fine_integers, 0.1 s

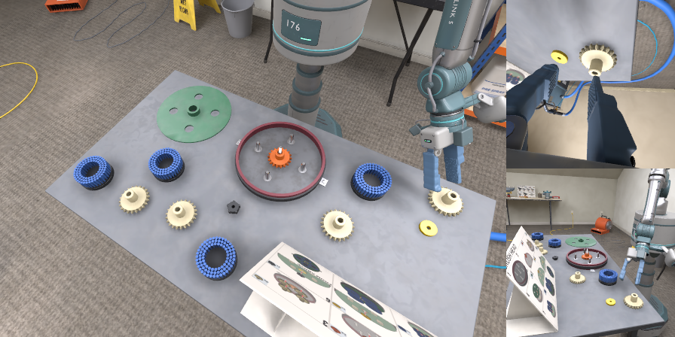R 444 587 89, 35 56 -75, -85 53 0, 52. Base. Camera 965 369 694, -41 -31 -86, -55 84 -5
44413,58691,8874,-12035,21562,4506,5163,0,0,0

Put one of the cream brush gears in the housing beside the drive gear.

43264,60872,8606,-12419,21306,4720,5163,-1,0,0
